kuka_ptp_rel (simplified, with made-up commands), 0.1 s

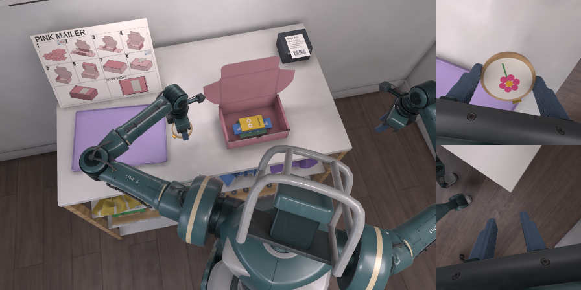R joints 86 46 -64 89 92 -106 -32, 507 -241 1027, 4 15 -99, 97 -26 0, 35. L joints 61 85 -59 117 89 -93 -24, 358 402 912, 0 1 -100, -82 -58 0, 73. Torso joints 345. Base. Camera -143 88 2032, 39 14 -91, 30 -95 -2

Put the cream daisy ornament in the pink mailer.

R: PTP_REL {A1 0.25, A2 -0.08, A3 0.07, A4 -0.10, A5 0.12, A6 -0.24, A7 0.05}
L: PTP_REL {A1 3.14, A2 -4.31, A3 -1.87, A4 -0.53, A5 -0.49, A6 -1.99, A7 1.93}
L: GRIP(64.4)
SET_torso({t1 -2.1})
